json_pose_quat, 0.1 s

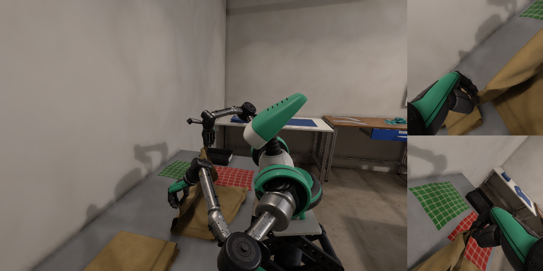R 439 -237 277, 1 0 -100, 18 -98 0, 0, tips 14 48 121, 22 56 125, 4 56 124, -12 51 122, -27 53 109. L 469 181 160, 0 0 -100, -99 14 0, 0, tips 15 -44 122, 19 -59 125, 3 -57 125, -13 -52 122, -28 -54 109. Base. Camera 214 884 681, 20 -94 -29, -98 -20 -1
{"right": {"position": [0.439, -0.237, 0.277], "rotation": [0.002, -0.996, -0.089, -0.004], "gripper": 0.000, "thumb": [0.014, 0.048, 0.121], "index": [0.022, 0.056, 0.125], "middle": [0.004, 0.056, 0.124], "ring": [-0.012, 0.051, 0.122], "little": [-0.027, 0.053, 0.109]}, "left": {"position": [0.469, 0.181, 0.160], "rotation": [0.003, -0.655, 0.756, 0.001], "gripper": 0.000, "thumb": [0.015, -0.044, 0.122], "index": [0.019, -0.059, 0.125], "middle": [0.003, -0.057, 0.125], "ring": [-0.013, -0.052, 0.122], "little": [-0.028, -0.054, 0.109]}, "base": [0.000, 0.000, 0.000]}

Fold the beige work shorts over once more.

{"right": {"position": [0.434, -0.238, 0.276], "rotation": [0.003, -0.999, -0.049, 0.000], "thumb": [0.019, 0.070, 0.108], "index": [0.020, 0.039, 0.118], "middle": [0.005, 0.048, 0.121]}, "left": {"position": [0.466, 0.182, 0.160], "rotation": [0.002, -0.655, 0.756, 0.001], "thumb": [0.019, -0.068, 0.109], "index": [0.020, -0.041, 0.118], "middle": [0.004, -0.047, 0.121]}}
